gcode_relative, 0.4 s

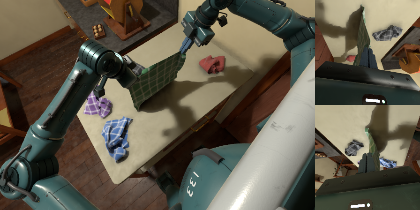R 488 -215 1074, 24 34 -91, -97 8 -22, 1. L 493 11 1078, 26 -34 -90, 97 9 24, 2. Base. Camera 153 85 1505, 41 -17 -90, -56 -83 -9

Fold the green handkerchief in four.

T1 G91 G1 X-27.5 Y-0.1 Z-12.1 A-0.2 B2.1 C-0.2 S0.0
T2 G91 G1 X-27.5 Y-0.1 Z-12.7 A-0.1 B2.1 C0.0 S0.0
